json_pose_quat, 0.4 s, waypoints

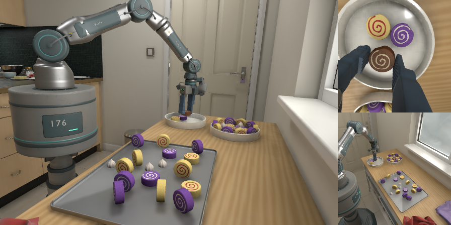R 185 633 63, 0 0 -100, -14 99 0, 49. Base. Camera 1081 -136 335, -79 56 -23, 57 82 3
{"arm": {"position": [0.185, 0.633, 0.063], "rotation": [0.001, 0.069, -0.998, 0.002], "gripper": 0.049}, "base": [0.000, 0.000, 0.000]}

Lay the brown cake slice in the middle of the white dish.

{"arm": {"position": [0.185, 0.634, 0.043], "rotation": [0.001, 0.070, -0.998, 0.002]}}
